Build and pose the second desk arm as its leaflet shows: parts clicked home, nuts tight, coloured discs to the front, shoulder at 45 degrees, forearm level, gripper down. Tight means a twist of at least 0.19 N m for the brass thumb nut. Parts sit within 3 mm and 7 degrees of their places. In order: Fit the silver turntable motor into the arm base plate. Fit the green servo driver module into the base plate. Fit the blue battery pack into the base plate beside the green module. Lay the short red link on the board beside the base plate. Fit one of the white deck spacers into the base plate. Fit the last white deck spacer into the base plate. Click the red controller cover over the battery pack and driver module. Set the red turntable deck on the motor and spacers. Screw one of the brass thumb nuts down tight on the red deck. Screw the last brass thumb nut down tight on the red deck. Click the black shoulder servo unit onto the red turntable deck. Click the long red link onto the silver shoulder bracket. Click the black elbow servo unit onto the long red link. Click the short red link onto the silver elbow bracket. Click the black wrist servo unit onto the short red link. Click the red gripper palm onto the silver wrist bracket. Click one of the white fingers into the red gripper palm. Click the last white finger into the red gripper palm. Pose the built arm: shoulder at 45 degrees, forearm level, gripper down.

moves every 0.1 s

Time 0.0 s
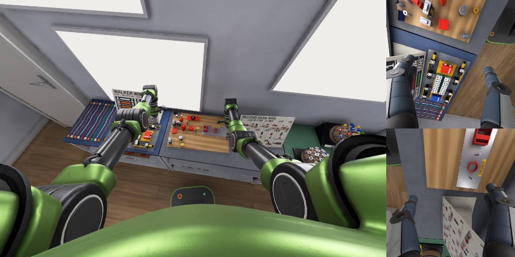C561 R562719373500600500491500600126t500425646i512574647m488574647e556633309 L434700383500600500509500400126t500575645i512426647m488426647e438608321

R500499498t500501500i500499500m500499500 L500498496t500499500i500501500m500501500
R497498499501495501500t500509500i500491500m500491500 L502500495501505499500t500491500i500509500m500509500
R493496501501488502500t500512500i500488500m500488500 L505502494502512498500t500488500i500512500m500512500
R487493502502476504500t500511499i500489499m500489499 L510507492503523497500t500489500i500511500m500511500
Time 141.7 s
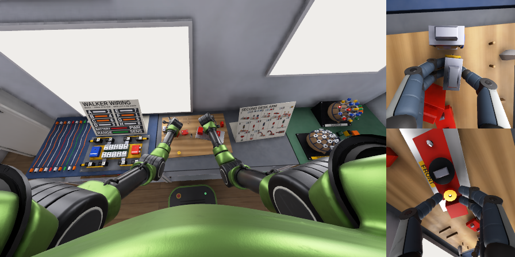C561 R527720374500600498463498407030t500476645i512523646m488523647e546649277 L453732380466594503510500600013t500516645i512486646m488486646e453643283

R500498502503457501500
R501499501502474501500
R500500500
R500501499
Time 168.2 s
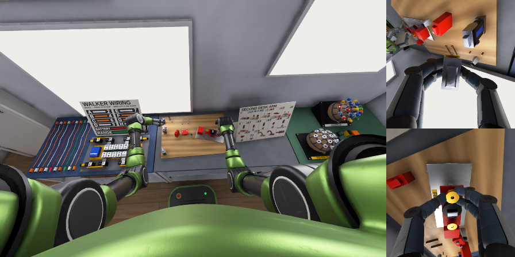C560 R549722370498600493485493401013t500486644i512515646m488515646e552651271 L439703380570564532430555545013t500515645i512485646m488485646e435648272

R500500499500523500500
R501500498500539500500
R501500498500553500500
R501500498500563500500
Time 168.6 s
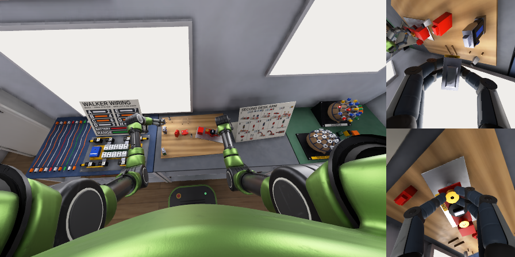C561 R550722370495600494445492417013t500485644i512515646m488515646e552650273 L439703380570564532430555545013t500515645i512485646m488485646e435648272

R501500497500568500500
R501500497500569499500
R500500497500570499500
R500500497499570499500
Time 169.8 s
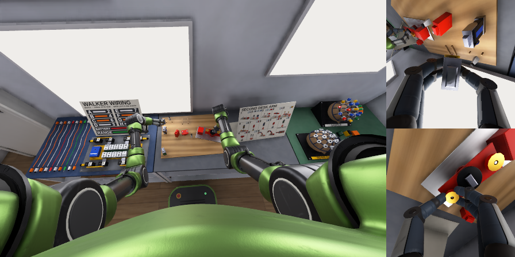C561 R550722369496600506435493575013t500485644i512515646m488515646e549642295 L439703380570564532430555545013t500515645i512485646m488485646e435648272

R500500499t500527487
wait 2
R500499499t500515494i500487494m500485494
R500498499499498500500t500501500i500500501m500500501
R499494500497490498500t500499500i500501500m500501500
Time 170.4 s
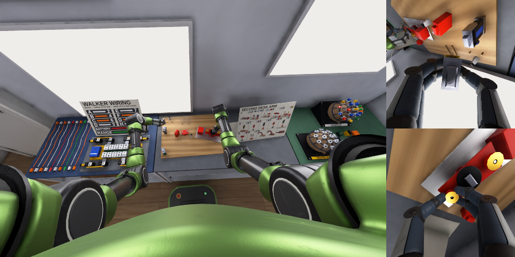C561 R550722369496600506435493576015t500484645i512516646m488516646e549642296 L439703380570564532430555545013t500515645i512485646m488485646e435648272

R499491501495478495500t500498500i500502500m500502500
R498492502496461495500t500497499i500503499m500503499
R499494501498447497500t500496499i500505499m500505499
R500497499499438498500t500495500i500505500
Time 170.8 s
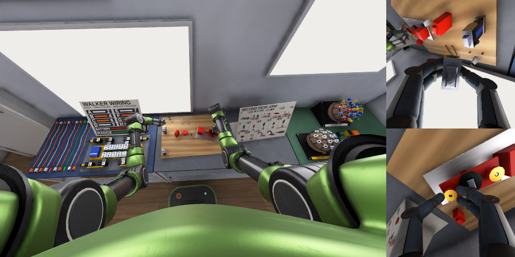C561 R549720369499600501413499549023t500479644i512519646m488520646e547642294 L439704380570564532430555545013t500515645i512485646m488485646e435648272

R500498499500434499500t500495501m500503501
R501499499500432499500t500497501
R501499499501431499500t500500501
R501499499501431499500
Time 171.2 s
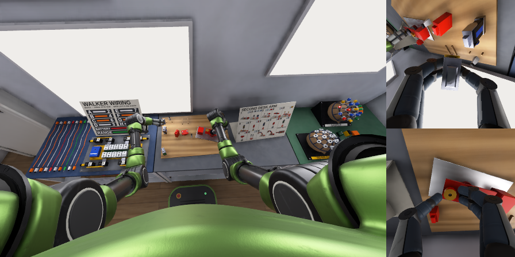C561 R549719370499600499403498476030t500475645i512522646m488523647e548648282 L439703380570564532430555545013t500515645i512485646m488485646e435648272

R501499498502432500500
R501499499502432500500
R501499499502434500500
R501499500502442500500
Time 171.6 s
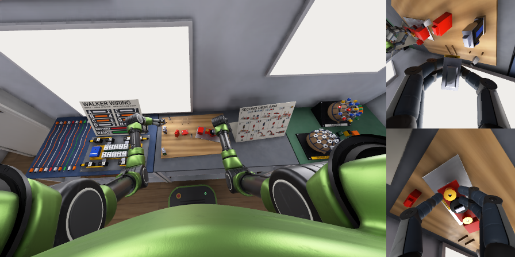C560 R549720369499600498446498416029t500476646i512522646m488523647e551651270 L439703380570564532430555545013t500515645i512485646m488485646e435648272

R501499501502454500500
R501500501502471500500
R501501500
hold
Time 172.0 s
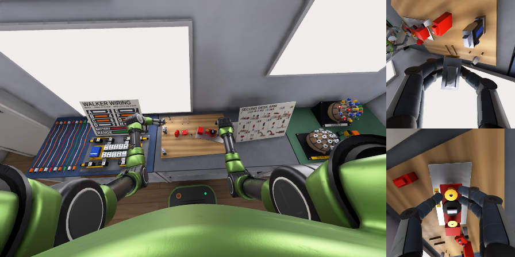C561 R549720370500600500483500401029t500476646i512522646m488523647e552652267 L439703380570564532430555545013t500515645i512485646m488485646e435648272

hold
hold
hold
Rt500505500i500497501m500495500
R500500499500499501500t500506500i500496501m500494500
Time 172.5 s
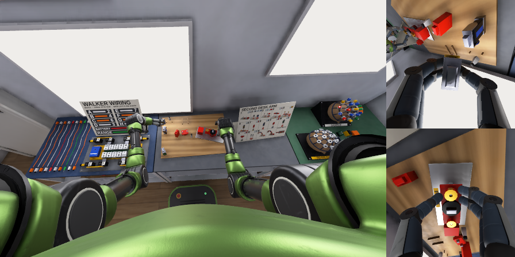C561 R549720370500600500485500401027t500477646i512522646m488522647e553652267 L439703380570564532430555545013t500515645i512485646m488485646e435648272

Rt500506500m500494500
Rt500506500i500494500m500494500
Rt500500499i500494500m500494500
R501499499500502500500t500500499i500497499m500497499
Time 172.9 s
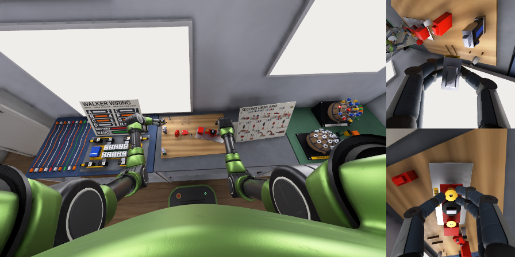C561 R549720370499600500486500401018t500482646i512517647m488516647e553652267 L439703380570564532430555545013t500515645i512485646m488485646e435648272

R501499499500511500500t500507497i500496498m500496498
R501499500500522500500t500513496i500494497m500493497
R500500499500539500500t500516494i500491496m500490496
R500500499500553500500
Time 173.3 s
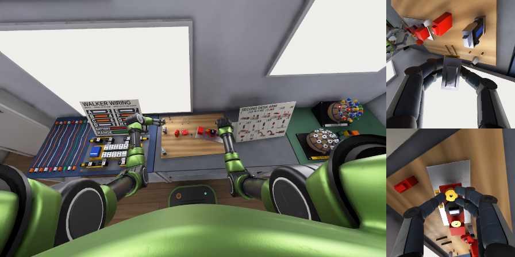C561 R549720370499600499466499406015t500483645i512515646m488515647e552652268 L439704380570564532430555545013t500515645i512485646m488485646e435648272

R500500498500563499500t500514495i500492497
R500499498500567499500
R500499498500569499500
R500499498500569499500
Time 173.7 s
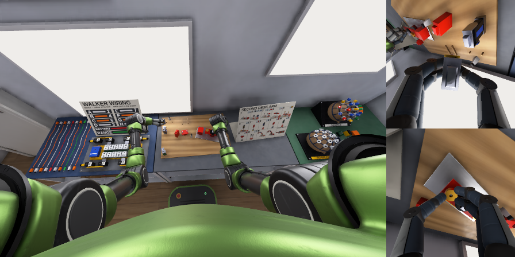C561 R549720369498600500413499451015t500483645i512515646m488514647e549650276 L439703380570564532430555545013t500515645i512485646m488485646e435648272

R500499498499569499500
R500499499499569499500
R500499499498569500500
R500499499498567500500
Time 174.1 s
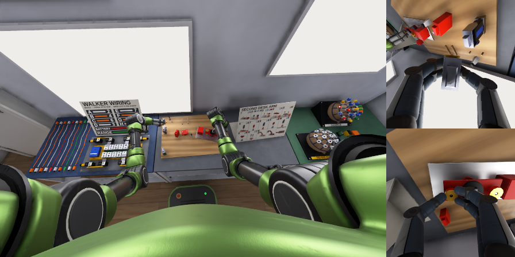C560 R550720369499600501403499525014t500483645i512515646m488514647e547645290 L439703380570564532430555545013t500515645i512485646m488485646e435648272

R500499499498558500500
R500499499498546500500
R500499499499529500500
hold
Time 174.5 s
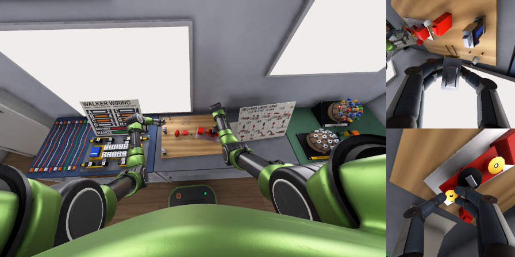C561 R550720369500600500431500572014t500484645i512515646m488514647e548640299 L439704380570564532430555545013t500515645i512485646m488485646e435648272

hold
hold
hold
hold
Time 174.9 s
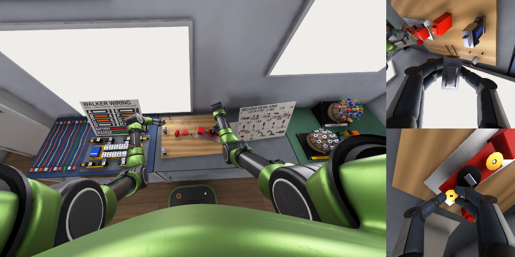C561 R550720369500600500435500576014t500484645i512515646m488515647e548639300 L439703380570564532430555545013t500515645i512485646m488485646e435648272

R499499499t500507498i500496499m500494498
R499498499500499500500t500501500i500499500m500499500
R500498499500490500500t500499500i500501500m500502500
R500498500500478500500t500498500i500503500m500503500
R500498500500461500500t500497500i500504500m500504500
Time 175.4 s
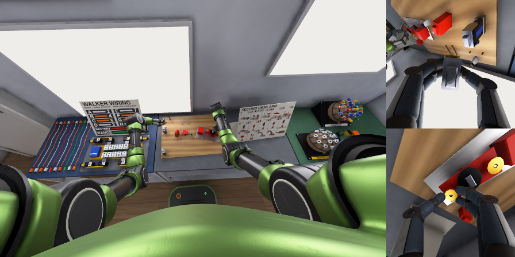C561 R549720369499600500425500566019t500481646i512518646m488517647e548640298 L439703380570564532430555545013t500515645i512485646m488485646e435648272

R500498500501447500500t500495500i500506500m500507500
R501499499501438500500t500494500i500504500
R501499499501434500500
R501499499501432499500t500499500i500501500
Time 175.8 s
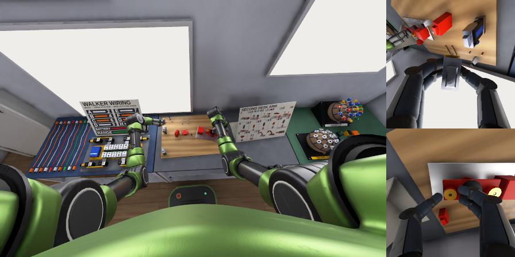C561 R549720370498600500400498504031t500475646i512522646m488523647e547645288 L439703380570564532430555545013t500515645i512485646m488485646e435648272

R501499499501431499500i500501500
R501499499501431499500
R501499499501432499500
R501499499502432499500
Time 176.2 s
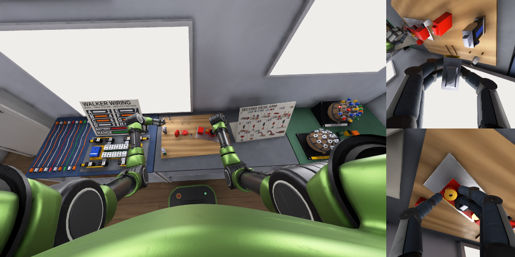C561 R549720370499600498425498434030t500476646i512523646m488523647e550650276 L439703380570564532430555545013t500515645i512485646m488485646e435648272

R501499499502433500500
R501499500502442500500
R501498501503455500500
R500500501502471500500
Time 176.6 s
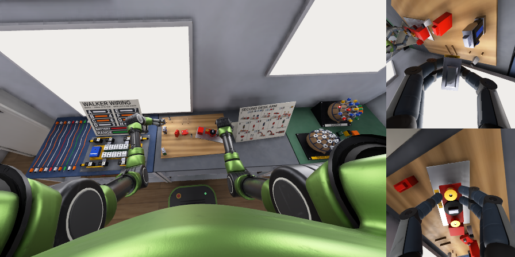C560 R549720370500600499477499403030t500476646i512523646m488523647e552652268 L439703380570564532430555545013t500515645i512485646m488485646e435648272

hold
R500501499
hold
hold
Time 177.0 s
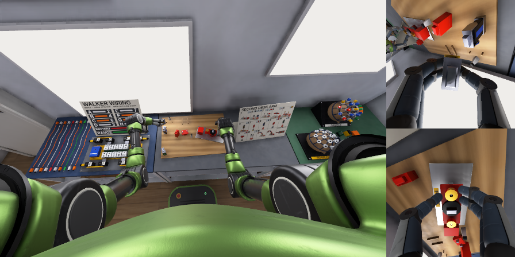C561 R549720370500600500486500401030t500476646i512523646m488523647e553652267 L439703380570564532430555545013t500515645i512485646m488485646e435648272

hold
Rt500505500i500496500m500495500
R501500499500501501500i500495500m500494500
Rt500506500m500494500
Rt500506500i500495500m500494500
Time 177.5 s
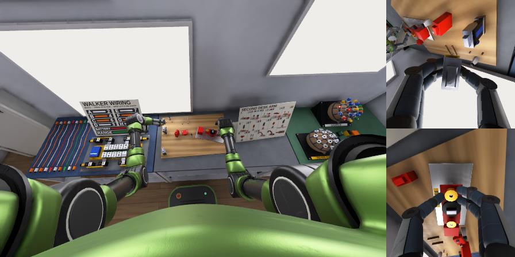C561 R549720370499600500485500401021t500480646i512519647m488518647e553652267 L439703380570564532430555545013t500515645i512485646m488485646e435648272

Rt500501500i500495500m500494500
R500499498501502500500i500495500m500499499
R500499499501511500500t500505498i500498499m500496498
R500500499500522500500t500511496i500496498m500493497
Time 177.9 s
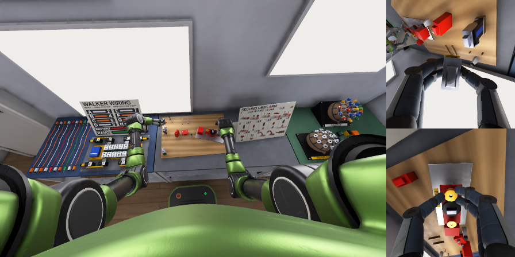C560 R549720370499600500482500402018t500481646i512516647m488516647e553652266 L439703380570564532430555545013t500515645i512485646m488485646e435648272

R500500499499539500500t500513496i500495498 Lt500471484
R500500499499553500500t500511496m500493498
R500500498500563500500t500512496i500493498m500492498
R500499498500567499500t500513495i500493497m500492497
